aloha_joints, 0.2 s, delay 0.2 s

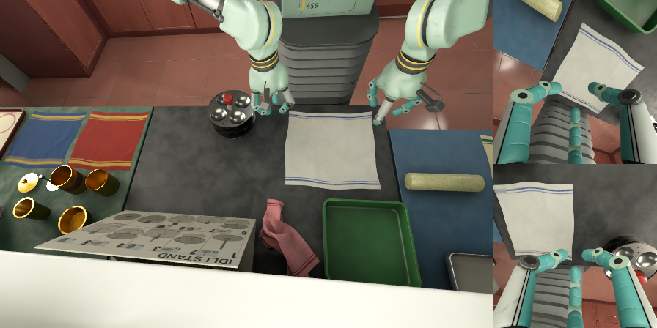R joints 126 35 -120 109 -84 80 -21, 459 -139 206, 0 13 -99, -50 -86 -11, 27, tips 0 -21 147, 18 11 146, -18 11 147. L joints 114 30 -104 103 -101 101 8, 474 128 204, 0 0 -100, 87 -50 0, 48, tips 0 32 147, 28 -16 146, -28 -16 147. Torso joints 256. Base. Camera 895 -114 751, -43 -14 -89, -9 99 -12
[1.996, 0.525, -1.815, 1.798, -1.771, 1.771, 0.138, 0.34, 0.000, 0.032, 0.147, 0.028, -0.016, 0.146, -0.028, -0.016, 0.147, 2.192, 0.605, -2.090, 1.896, -1.463, 1.404, -0.371, 0.19, 0.000, -0.021, 0.147, 0.018, 0.011, 0.146, -0.018, 0.011, 0.147, 0.256, 0.000, 0.000, 0.000]

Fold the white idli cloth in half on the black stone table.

[1.997, 0.514, -1.814, 1.795, -1.771, 1.773, 0.143, 0.34, 0.000, 0.032, 0.147, 0.028, -0.017, 0.146, -0.028, -0.016, 0.147, 2.193, 0.615, -2.092, 1.899, -1.464, 1.403, -0.378, 0.19, 0.000, -0.021, 0.147, 0.018, 0.011, 0.146, -0.018, 0.011, 0.146, 0.256, 0.001, 0.035, 0.000]
